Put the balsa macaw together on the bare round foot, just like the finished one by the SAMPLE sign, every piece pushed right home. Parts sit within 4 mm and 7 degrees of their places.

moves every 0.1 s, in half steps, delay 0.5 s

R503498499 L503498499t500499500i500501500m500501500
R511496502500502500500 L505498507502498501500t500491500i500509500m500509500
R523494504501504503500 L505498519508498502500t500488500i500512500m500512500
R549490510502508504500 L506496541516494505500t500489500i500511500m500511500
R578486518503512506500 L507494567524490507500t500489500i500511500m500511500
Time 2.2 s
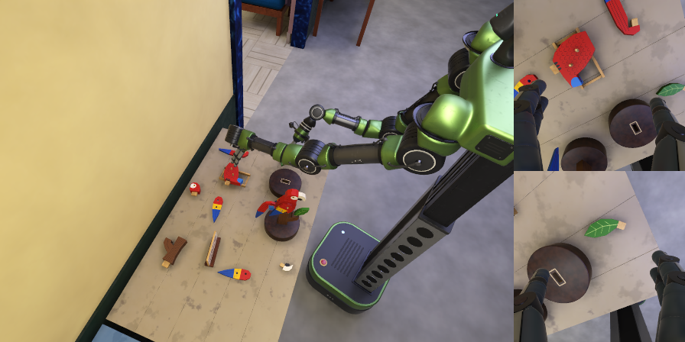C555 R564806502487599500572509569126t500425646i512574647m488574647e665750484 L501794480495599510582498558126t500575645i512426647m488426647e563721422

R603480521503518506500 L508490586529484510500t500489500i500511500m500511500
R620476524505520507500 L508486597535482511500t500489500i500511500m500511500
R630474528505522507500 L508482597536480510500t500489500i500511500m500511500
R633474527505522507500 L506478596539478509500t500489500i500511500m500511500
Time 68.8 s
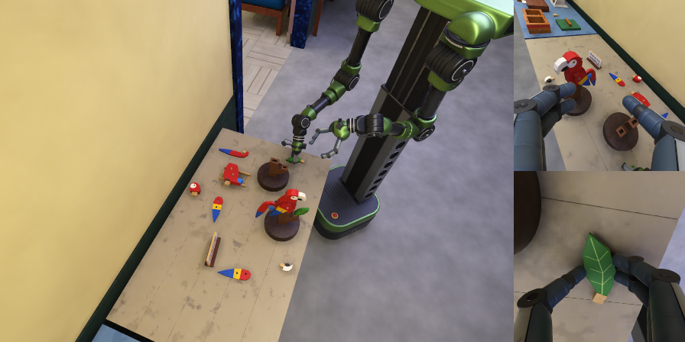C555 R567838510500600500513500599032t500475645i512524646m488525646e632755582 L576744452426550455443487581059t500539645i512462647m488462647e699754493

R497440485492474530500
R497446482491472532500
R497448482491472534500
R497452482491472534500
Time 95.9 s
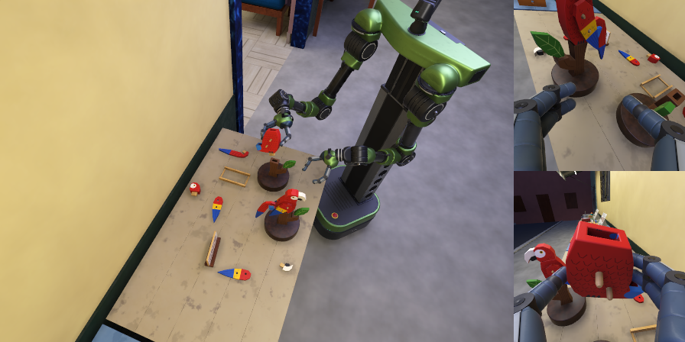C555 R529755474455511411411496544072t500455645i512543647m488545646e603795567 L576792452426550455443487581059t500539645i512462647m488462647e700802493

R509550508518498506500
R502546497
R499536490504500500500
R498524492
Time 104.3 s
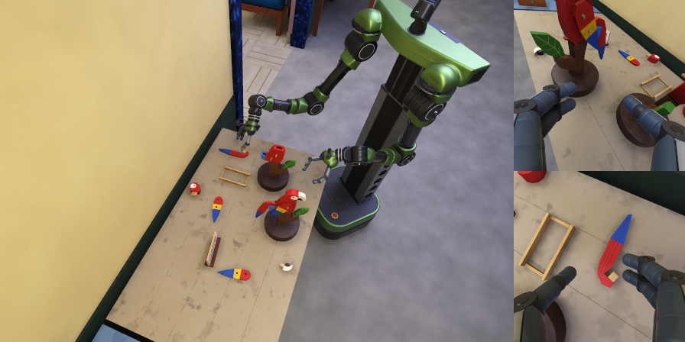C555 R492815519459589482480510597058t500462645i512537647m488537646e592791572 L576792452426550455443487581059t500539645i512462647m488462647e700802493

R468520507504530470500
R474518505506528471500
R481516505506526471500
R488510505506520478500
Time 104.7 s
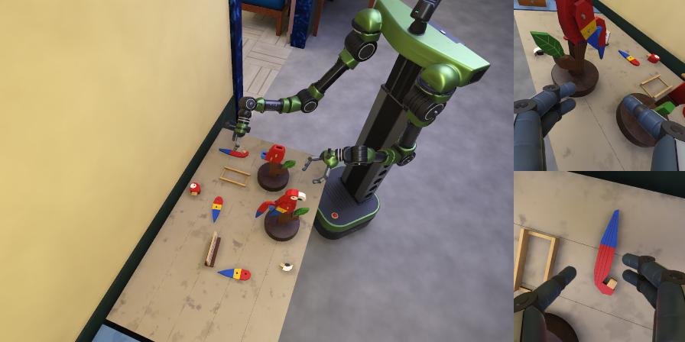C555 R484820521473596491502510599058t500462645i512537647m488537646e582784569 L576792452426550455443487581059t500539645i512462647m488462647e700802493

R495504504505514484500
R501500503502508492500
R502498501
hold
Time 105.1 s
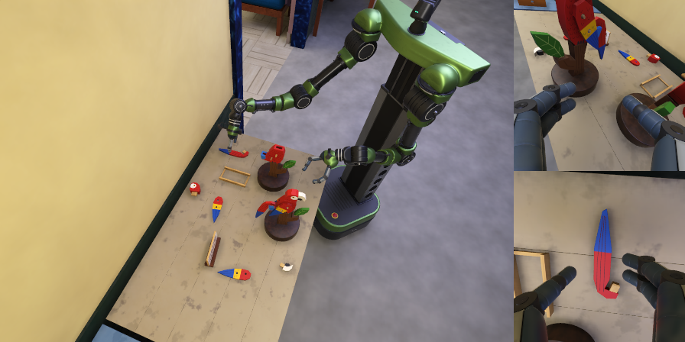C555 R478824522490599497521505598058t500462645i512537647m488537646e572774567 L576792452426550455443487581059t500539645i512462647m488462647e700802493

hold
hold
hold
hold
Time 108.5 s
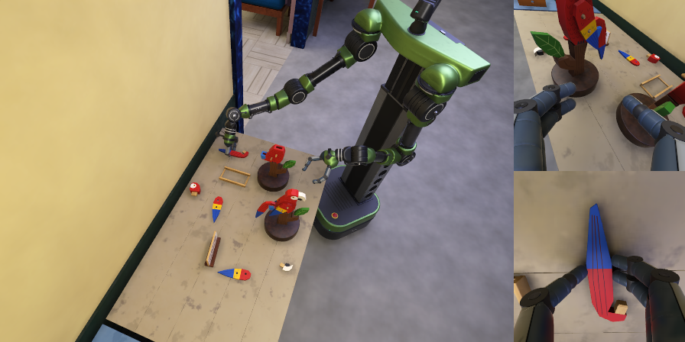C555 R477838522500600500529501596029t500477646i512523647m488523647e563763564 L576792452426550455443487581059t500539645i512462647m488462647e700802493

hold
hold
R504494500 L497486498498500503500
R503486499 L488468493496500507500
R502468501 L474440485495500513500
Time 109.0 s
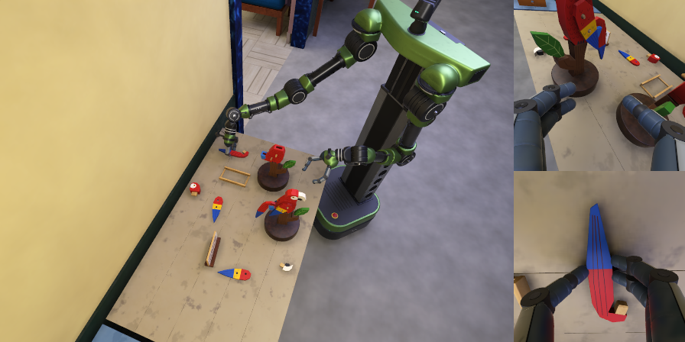C555 R477838522500600500529500596027t500478645i512522646m488522646e563763564 L576792452426550455443487581059t500539645i512462647m488462647e700802493

R502450501 L462416478492498518500
R503436502 L453398473491498523500
R504430500 L449388472490498524500
R504436500 L449388472490500524500
R504450500 L451394473490500524500
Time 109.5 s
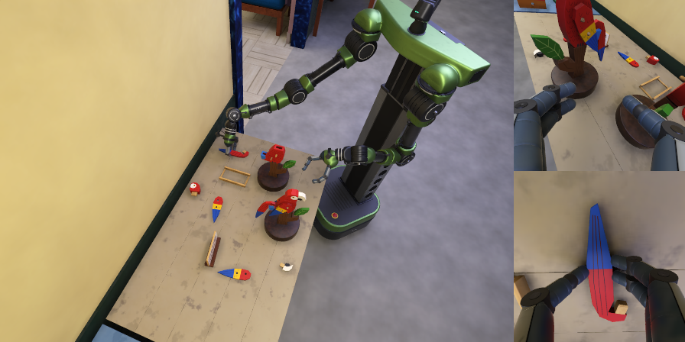C555 R477838522500600500529500596027t500478645i512522646m488523647e564764564 L575790451425548455443487581059t500539645i512462647m488462647e699803493

R503472502 L462414478491498520500
L474438485494498515500
L488466493
hold
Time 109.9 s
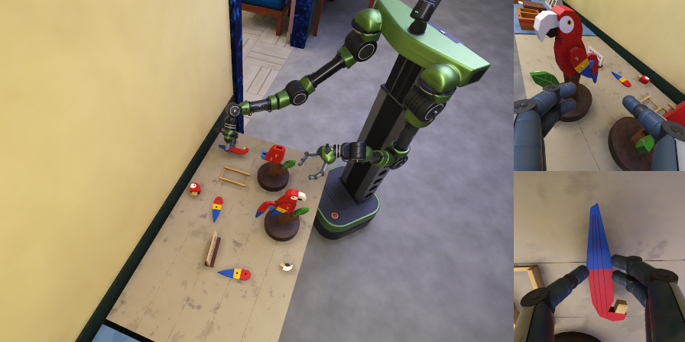C555 R477829522499600500529500596027t500478645i512522646m488523647e566766565 L567774447420537452444484581059t500539645i512462647m488462647e688804488

hold
hold
hold
hold
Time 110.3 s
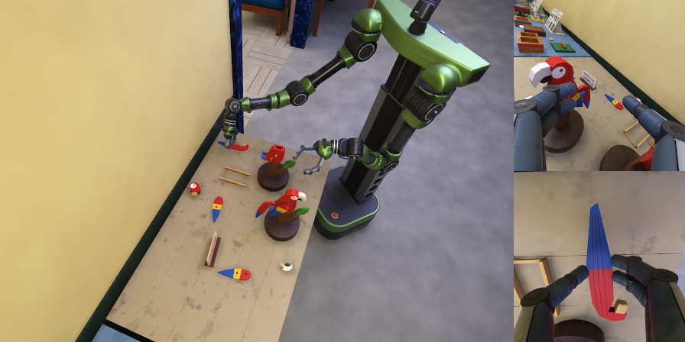C555 R477823522500600500529500596027t500478645i512522646m488523647e566767565 L559758443417525450445482582059t500539645i512462647m488462647e676804483

hold
L503500499
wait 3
Rt500510497m500490497 B500502497
B500509490
L503498499 B501519478
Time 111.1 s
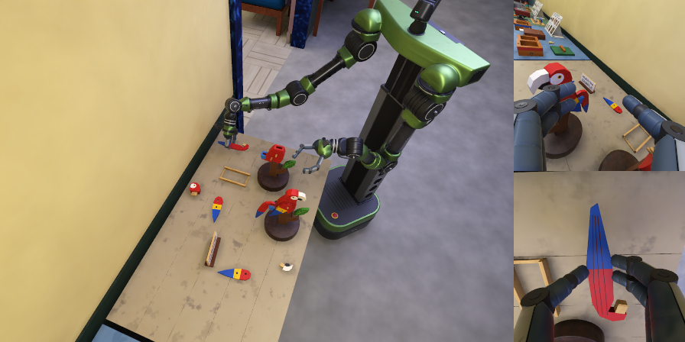C555 R477822523500600500529500596027t500478645i512522646m488523647e566767565 L559757442417523450446482582059t500539645i512462647m488462647e674804482

B501529466
B502538456
B502547447
B504555438
B504560430
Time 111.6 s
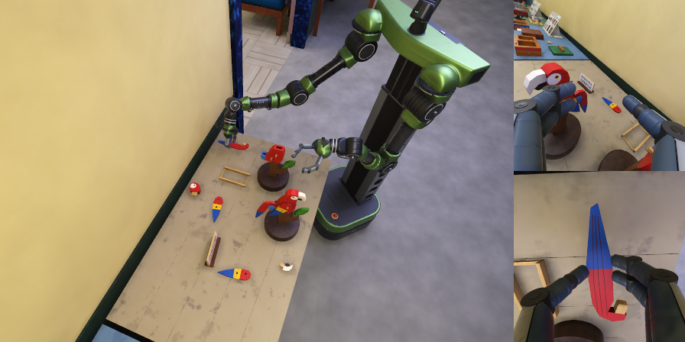C555 R478823525500600499531501595027t500478645i512522646m488522647e567767565 L557757443416523451447482583059t500539645i512462647m488462647e674804481

B505564425
B506567421
B506569419
B506569419
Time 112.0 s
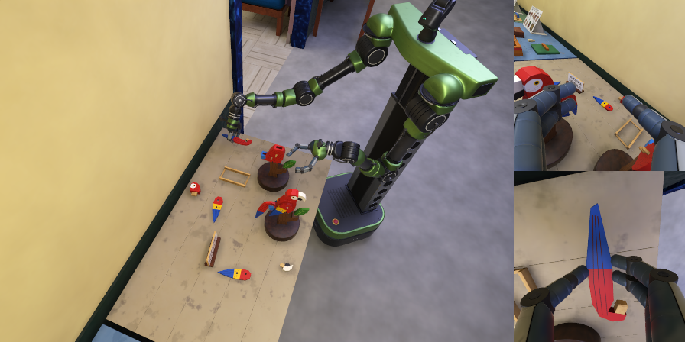C555 R483822536500600500544500590027t500478645i512522646m488522647e575767564 L551757444410523463459482589059t500539645i512462647m488462647e672804468

B505567422
B505564426
B505560431
B504554437
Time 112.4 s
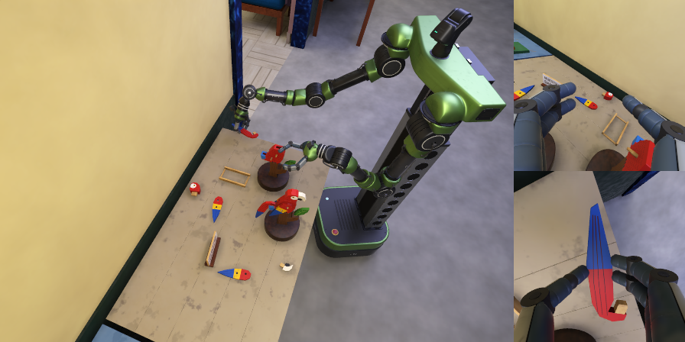C555 R494822554500600500563500578027t500478645i512522646m488522647e589767560 L540757449404523484480482596059t500539645i512462647m488462647e663804446

B503546445
B502538455
B501529466
B500519478
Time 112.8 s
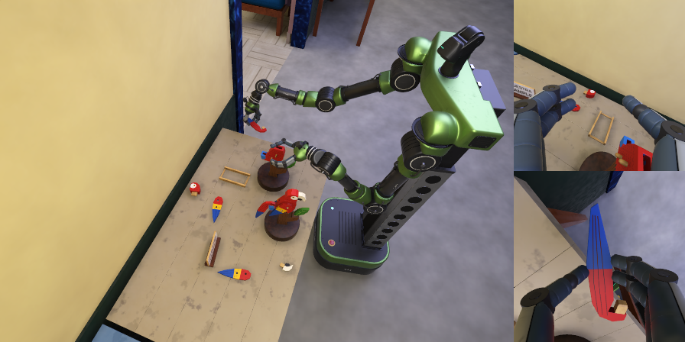C555 R509822567500600500579500562027t500478645i512522646m488522647e604767553 L530757455403523506502481598059t500539645i512462647m488462647e649804425

Rt500509498i500491497 B500509490
hold
hold
hold
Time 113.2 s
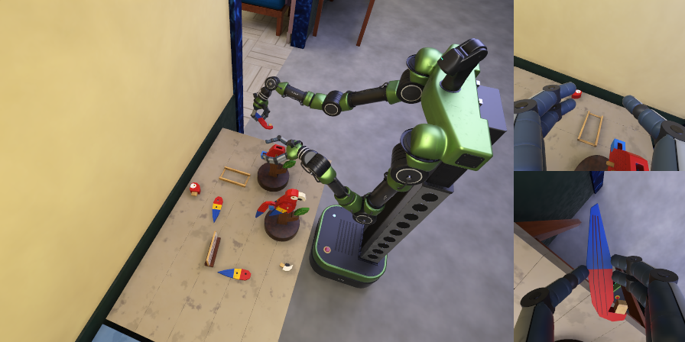C555 R520822575500600500587500549027t500478645i512522646m488522647e613767546 L523757461405524521517481597059t500539645i512462647m488462647e636804412

hold
hold
R502496489496502500500
R499494481490502501500
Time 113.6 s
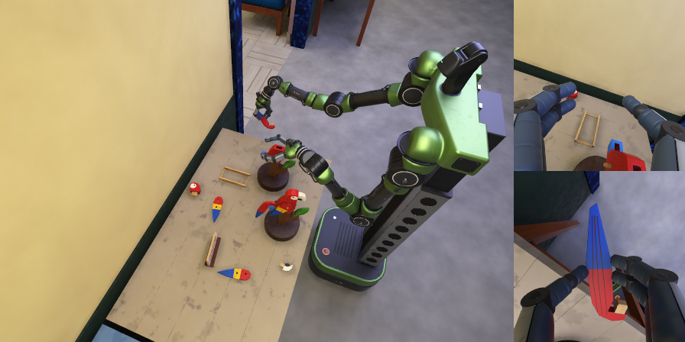C555 R522822577500600500588500547027t500478645i512522646m488522646e615767544 L523757462406523524520482596059t500539645i512462647m488462647e633804409

R500490465478506501500
R497486450468508502500
R496484440461508503500
R496484432459510504500
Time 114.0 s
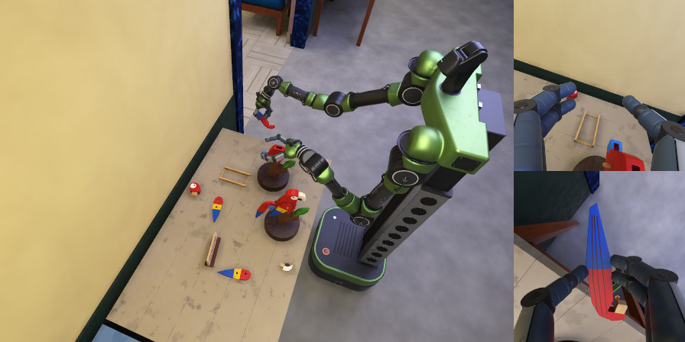C555 R522822577500600500588500547027t500477646i512522646m488522646e615767544 L523757462406523524520482596059t500539645i512462647m488462647e633804409

R495482430458510505500
R495482430456510504500
R495482430456510504500
R495482430456510504500
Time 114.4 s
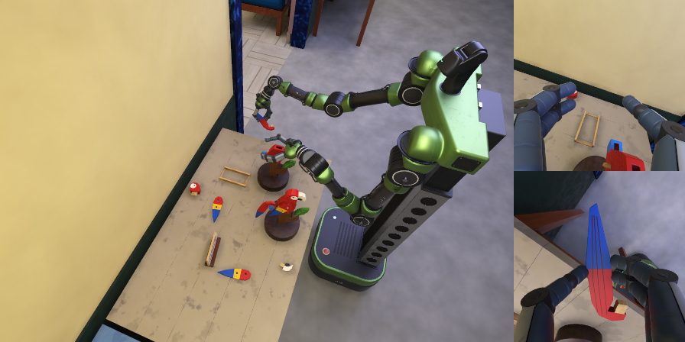C555 R522821570499599487590507543027t500477646i512522646m488522646e615767544 L523757462406523524520482596059t500539645i512462647m488462647e633804409

R496484428456510504500
R496484428456510504500
R496484428456510504500
R495484430456510504500
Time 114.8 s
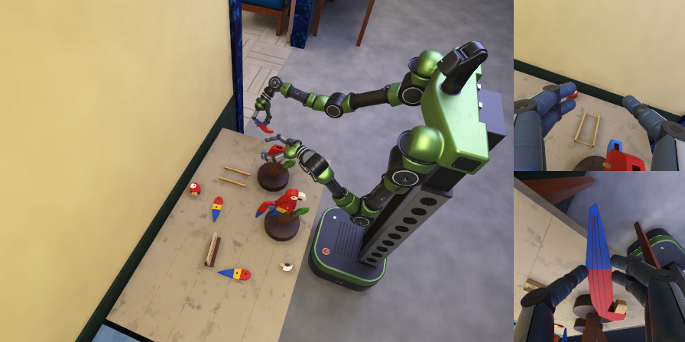C555 R520818558495593463592519535027t500477646i512522646m488522646e616768544 L523757462406523524520482596059t500539645i512462647m488462647e633804409

R495484430456510504500
R498486429457510502500
R496484428457510502500
R496484428456510504500
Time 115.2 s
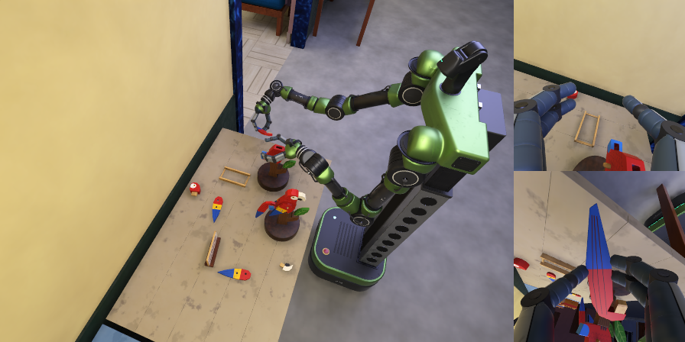C555 R519816547491582443593527524027t500477646i512522646m488522646e617771542 L523757462406523524520482596059t500539645i512462647m488462647e633804409

R496484428456512504500
R496486428456512504500
R496486428456510504500
R496486428456510504500
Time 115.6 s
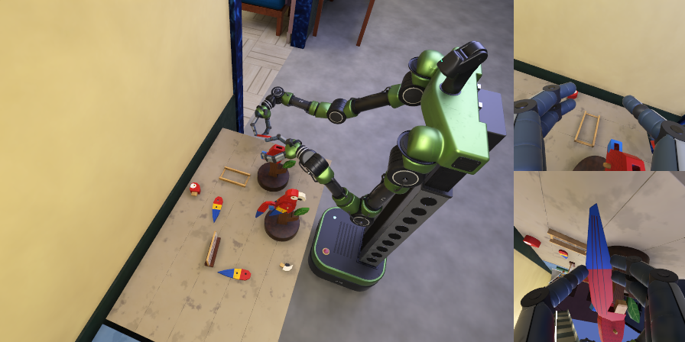C555 R518813534486564425594534511027t500477646i512522646m488522646e620774539 L523757462406523524520482596059t500539645i512462647m488462647e633804409

R496486428456510504500
R496486428457510502500
R497486431461510503500
R496488432466508503500
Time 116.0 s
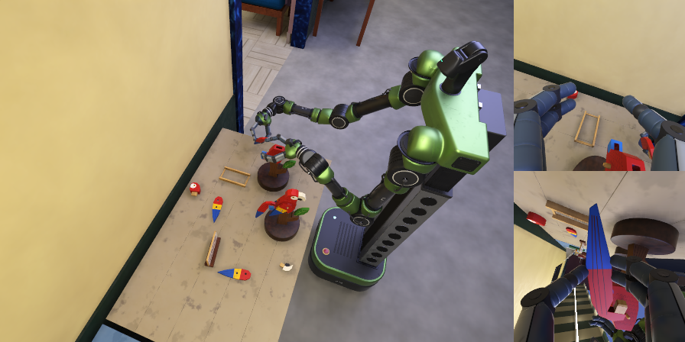C555 R516810520478539411593536494027t500477646i512521646m488522646e623779535 L523757462406523524520482596059t500539645i512462647m488462647e633804409

R495492437473506503500
R492496442480504502500
R492500447
R493500449
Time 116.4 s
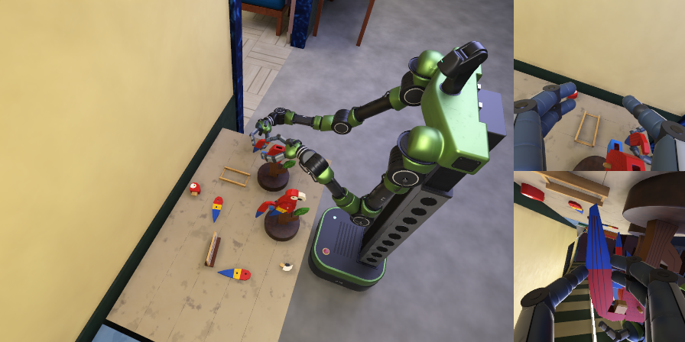C555 R515807509473518405592535481027t500477646i512521646m488522646e625783529 L523757462406523524520482596059t500539645i512462647m488462647e633804409

R495500460
R497500470500502500500
hold
hold
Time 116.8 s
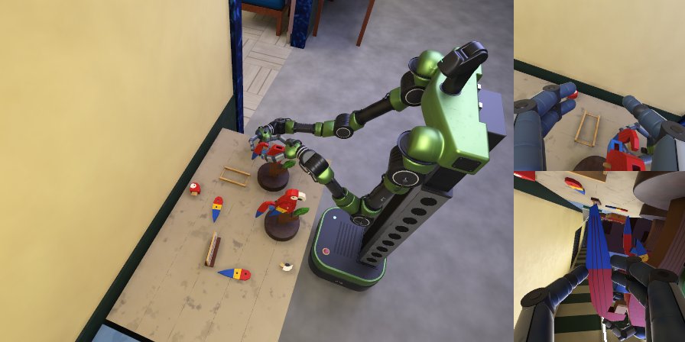C555 R514805497469500405590532471027t500477646i512521646m488522646e627785524 L523757462406523524520482596059t500539645i512462647m488462647e633804409

hold
R503498499
hold
hold
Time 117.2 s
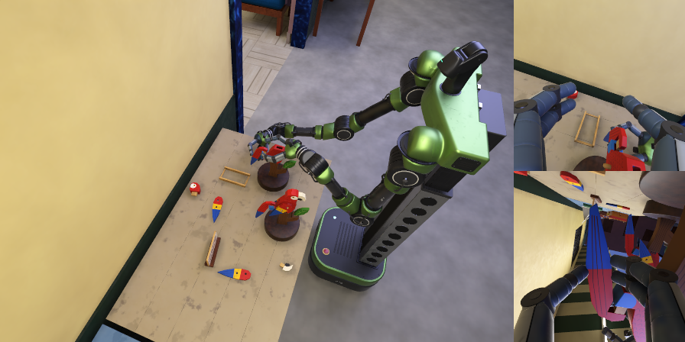C555 R512806491469499405590531470027t500477646i512521646m488522646e626786521 L523757462406523524520482596059t500539645i512462647m488462647e633804409

R503498502
R501500505
hold
R502502504
R503504502
R503506499
R503508499
R503508499
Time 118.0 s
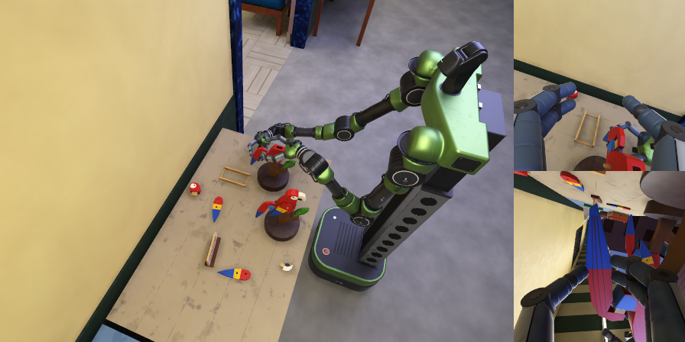C555 R512806491468499405590531470027t500477646i512521646m488522646e627786520 L523757462406523524520482596059t500539645i512462647m488462647e633804409

hold
hold
hold
hold
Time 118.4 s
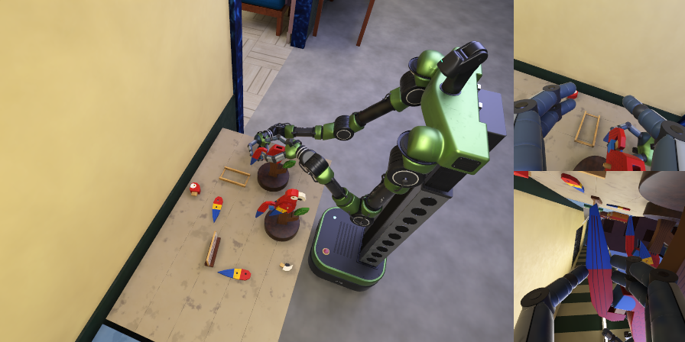C555 R512807491468499405590531470027t500477646i512521646m488522646e626785521 L523757462406523524520482596059t500539645i512462647m488462647e633804409

hold
hold
R503496499
hold
hold
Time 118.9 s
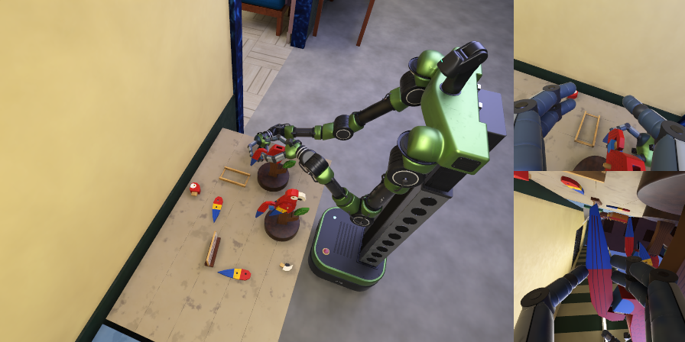C555 R512808491468499405590531470027t500477646i512521646m488522646e625785521 L523757462406523524520482596059t500539645i512462647m488462647e633804409

hold
R504504500t500511497i500493498m500492498
R504510500
R503514499
R502514501
R503512499
R503508499
R503504499
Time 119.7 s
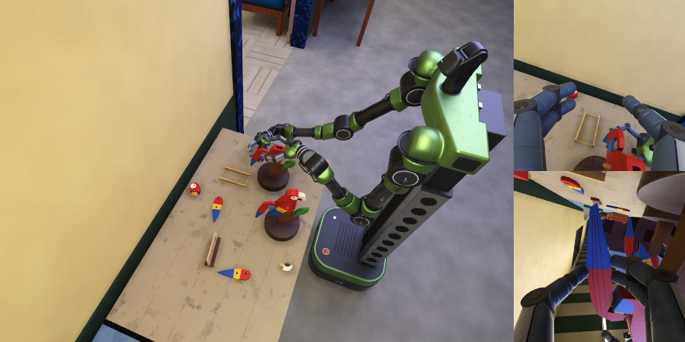C555 R512809491468499405590531470027t500478646i512522646m488522646e625785521 L523757462406523524520482596059t500539645i512462647m488462647e633804409

hold
hold
hold
Rt500508497i500494498m500494498
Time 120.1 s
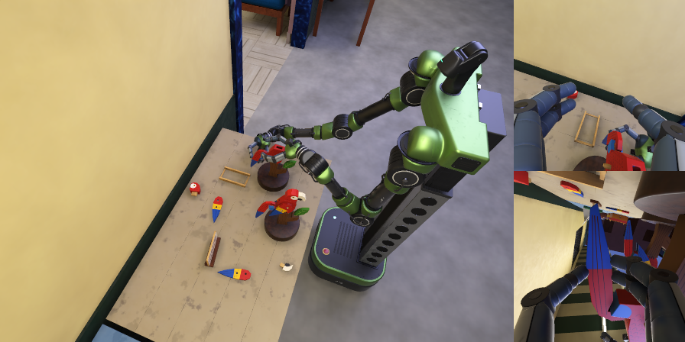C555 R512811491468499405590531470027t500478646i512522646m488522647e624784521 L523757462406523524520482596059t500539645i512462647m488462647e633804409

Rt500503499i500498499m500498499
Rt500499500i500501500m500501500
Rt500498500i500502500m500502500
Rt500497500i500503500m500503500
Rt500496500i500504500m500504500
Rt500493500i500506500m500506500
Rt500495500i500504500
hold
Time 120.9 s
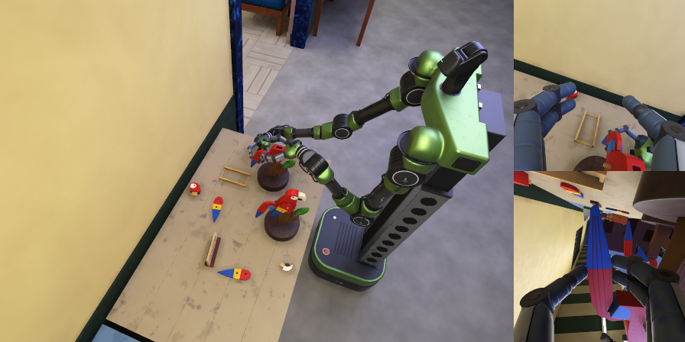C555 R512812491468499405590531470030t500476646i512523646m488523647e624783521 L523757462406523524520482596059t500539645i512462647m488462647e633804409

hold
hold
R504498505
R508498514
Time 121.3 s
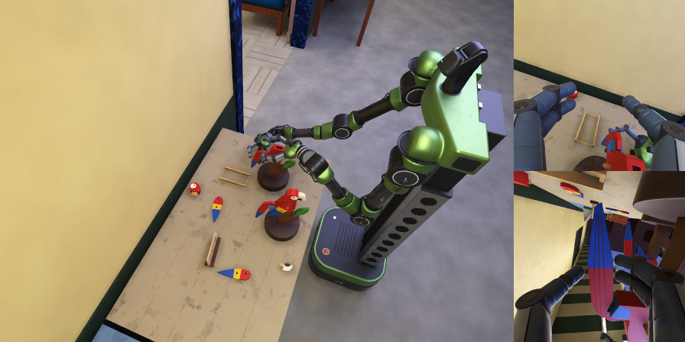C555 R512812491468499405590531470041t500471646i512528646m488528647e624783521 L523757462406523524520482596059t500539645i512462647m488462647e633804409

R514498531
R518498548
R520498553
R519498546
R515498530
R508498514
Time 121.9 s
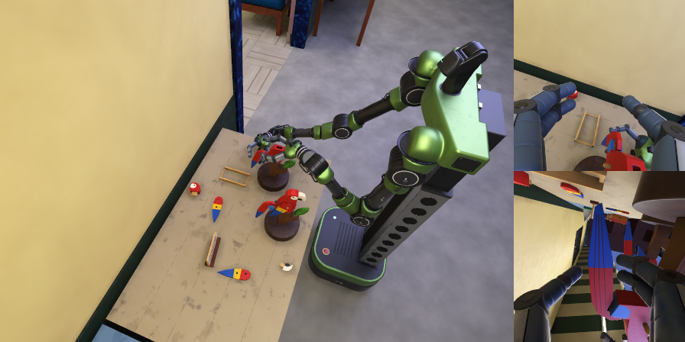C555 R512812492468499405590532470044t500469646i512529646m488530647e624784522 L523757462406523524520482596059t500539645i512462647m488462647e633804409

hold
hold
hold
L498494487502498501500t500504500i500496500m500496500
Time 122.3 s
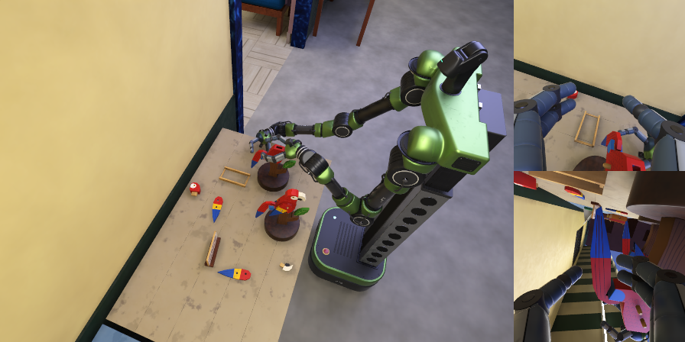C555 R515812500468499405590532470044t500469646i512529646m488530647e626784525 L523757462406523524520482596059t500539645i512462647m488462647e633804409

L495486469505494503500t500506500i500494500m500494500
L489476440510486506500
L482466415515480511500
L480460396516476512500
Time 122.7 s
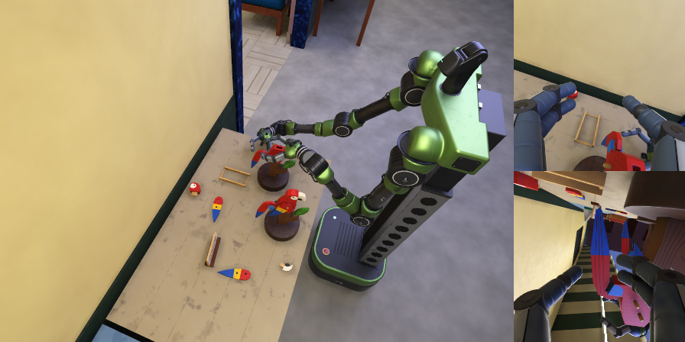C555 R516812502468499405590531470044t500469646i512529646m488530647e626784526 L523757462406523524520482596059t500539645i512462647m488462647e633804409

L480456384517474515500i500499500
L483458379517472515500
L486458378517470515500
L488458377517470515500
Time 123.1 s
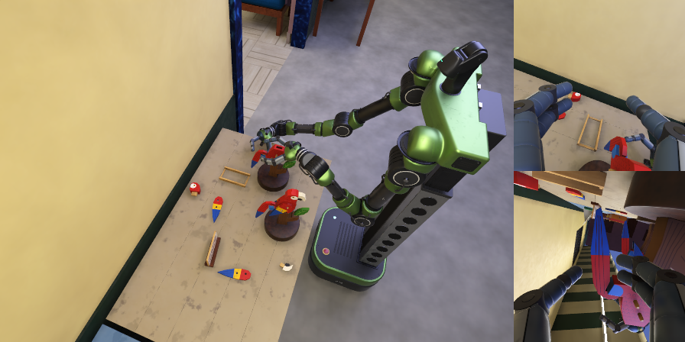C555 R516812502468499405590532470044t500469646i512529646m488530647e626784526 L521754456404521520515478596070t500544645i512457647m488457647e633804408

L491458377514470515500
L494460376514472515500
L496462377514470515500
L498462376514470515500
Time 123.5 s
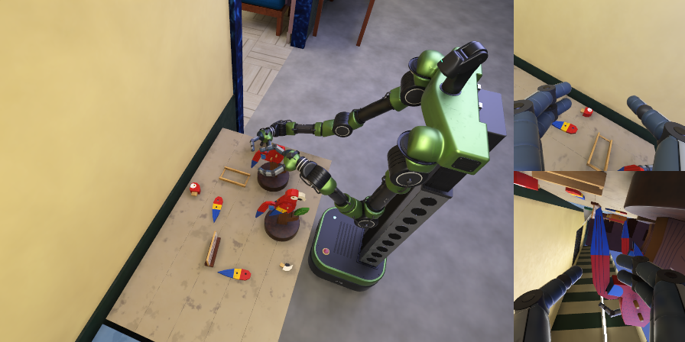C555 R516812502468499405590532470044t500469646i512529646m488530647e626784526 L518747436401512507503469595071t500545645i512457647m488457647e636804407

L501464375514470515500
L504464375513472517500
L508466375513472517500
L511466374511472516500
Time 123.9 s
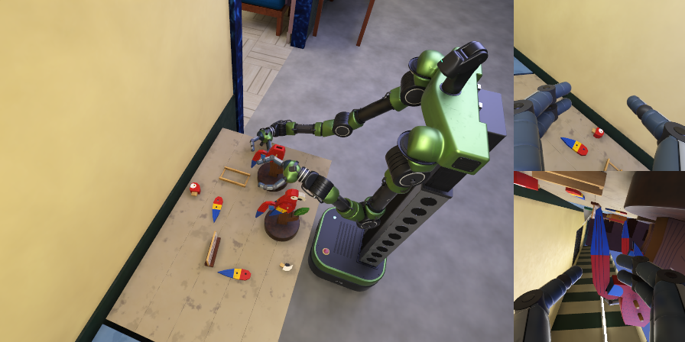C555 R516812502468499405590532470044t500469646i512529646m488530647e626784526 L516740414400503491491461591071t500545645i512457647m488457647e636804406

L516466375513470517500
L517466376513472517500
L518466378515472518500
L515470384517474522500
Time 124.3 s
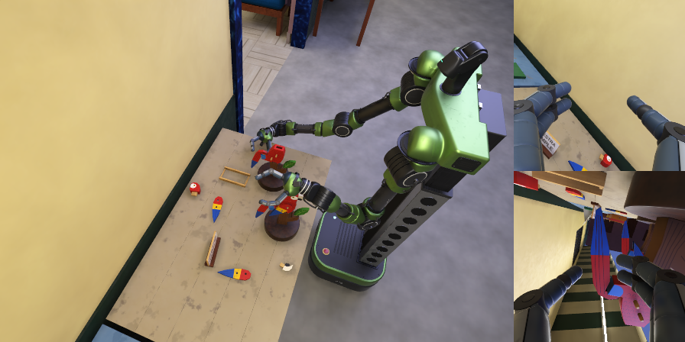C555 R516812502468499405590532470044t500469646i512529646m488530647e626784526 L516734392403496475480452585071t500545645i512457647m488457647e635804404

L513470391521478524500
L507476402526480527500
L503480409530484527500
L498488413533484526500
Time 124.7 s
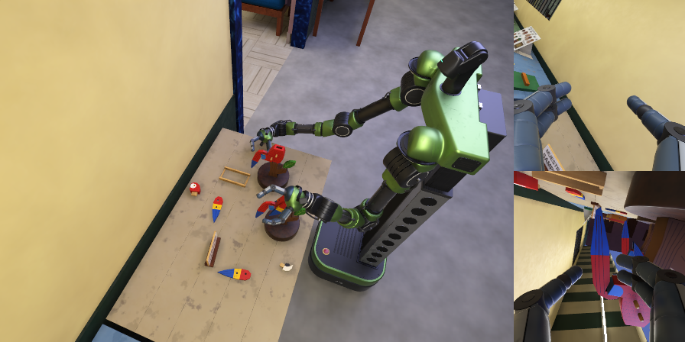C555 R516812502468499405590532470044t500469646i512529646m488530647e626784526 L518728370409489459472443577071t500545645i512457647m488457647e632804402

L498494413533484526500
L499502414534484525500
L499510414535484523500
L500516412537484520500
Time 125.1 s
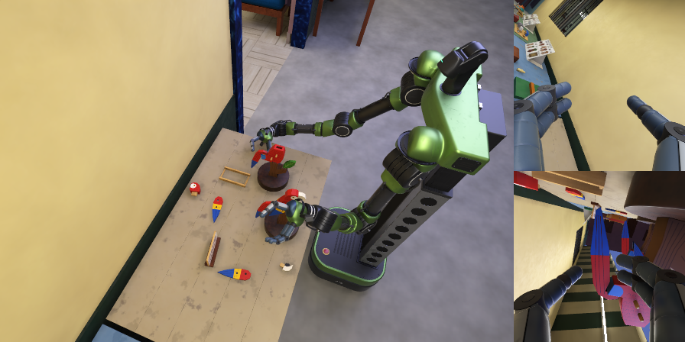C555 R516812502468499405590532470044t500469646i512529646m488530647e626784526 L520723351417483446472430565071t500545645i512457647m488457647e628803399

L500524412538482518500
L501530415537482517500
L500534421536482514500
L502526445526488511500
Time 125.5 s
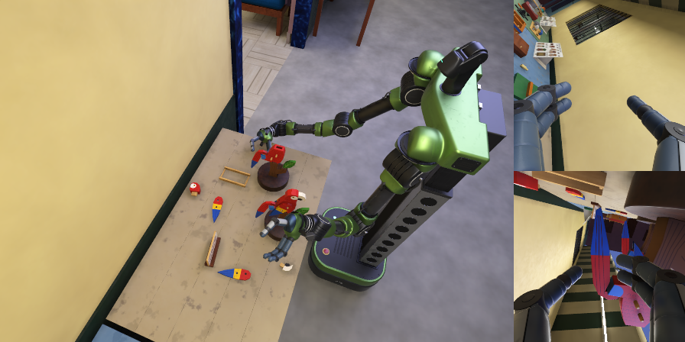C555 R516812502468499405590532470044t500469646i512529646m488530647e626784526 L519723336425483436479414547071t500545645i512457647m488457647e624802396

hold
hold
hold
hold
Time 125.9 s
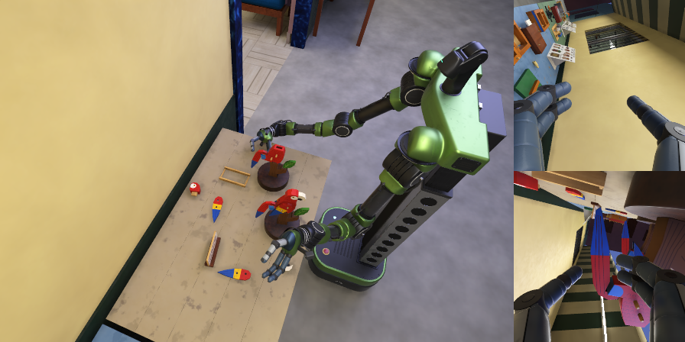C555 R516812502468499405590532470044t500469646i512529646m488530647e626784526 L519727320433491426485404525071t500545645i512457647m488457647e619801393

hold
hold
L503496502
L502494504
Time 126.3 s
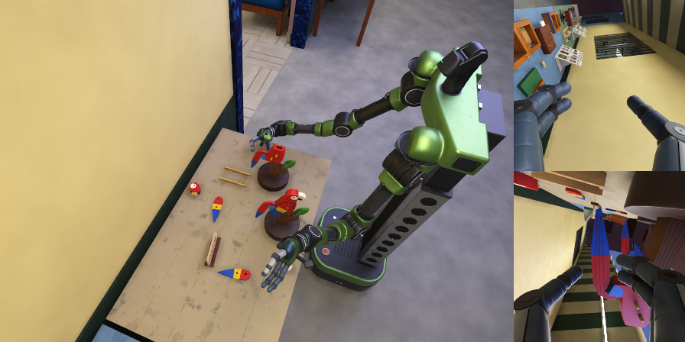C555 R516812502468499405590532470044t500469646i512529646m488530647e626784526 L519730315437495423488402516071t500545645i512457647m488457647e617800391

hold
L505494503
hold
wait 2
L501516475512494503500
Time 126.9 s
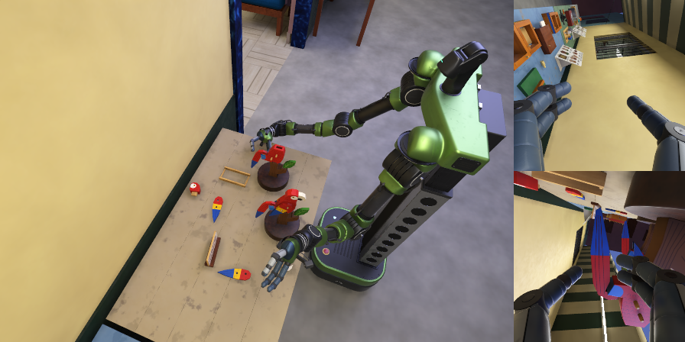C555 R516812502468499405590532470044t500469646i512529646m488530647e626784526 L519730315437495423488402516071t500545645i512457647m488457647e617800391

L500534449526488506500
L499552430537484508500
L500560428540482507500
L500568433541482505500
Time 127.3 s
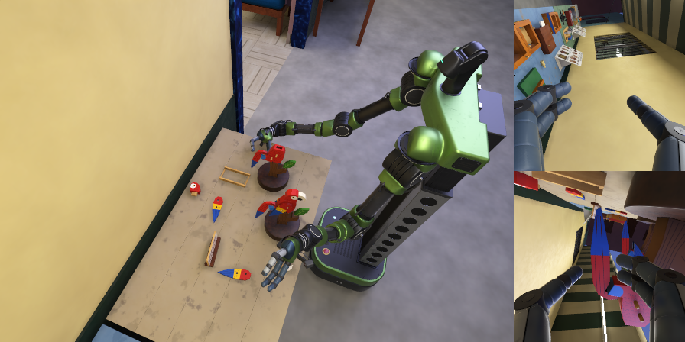C555 R516812502468499405590532470044t500469646i512529646m488530647e626784526 L519730315437495423488402516071t500545645i512457647m488457647e617800391

L500570437542482504500
L500574444543482502500
L500576449542482499500
L499582455543484498500
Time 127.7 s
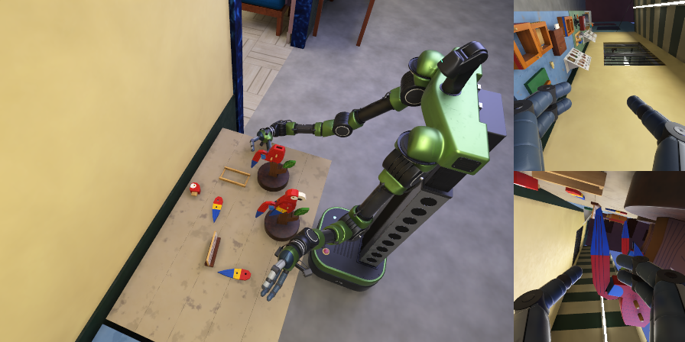C555 R516812502468499405590532470044t500469646i512529646m488530647e626784526 L519736307442505419491400501071t500545645i512457647m488457647e615799389

L500582461541484496500
L499584467541484496500
L500584472542484495500
L500586479543486493500
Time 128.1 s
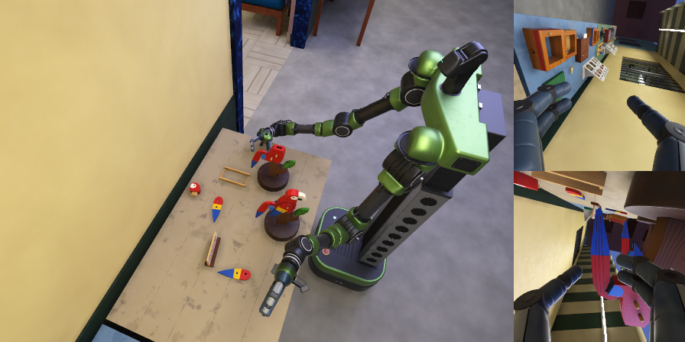C555 R516812502468499405590532470044t500469646i512529646m488530647e626784526 L518749296450524417494403475071t500545645i512457647m488457647e611797386

L501584487542488492500
L498586499543490490500
L492584514541492489500
L482584538542496488500
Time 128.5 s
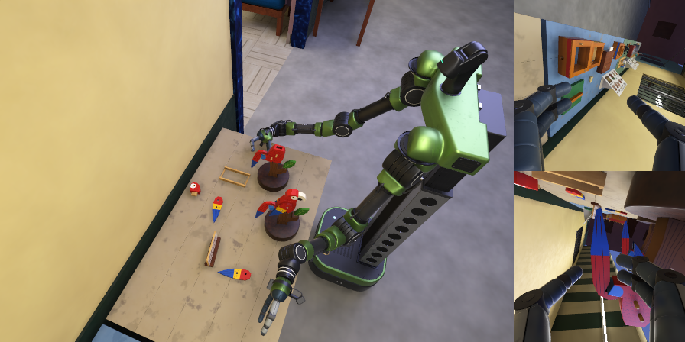C555 R516812502468499405590532470044t500469646i512529646m488530647e626784526 L518763289457543420496411455071t500545645i512457647m488457647e607795383

L472582560540500487500
L465578579538504487500
L462574592536506486500
L465572600534508485500
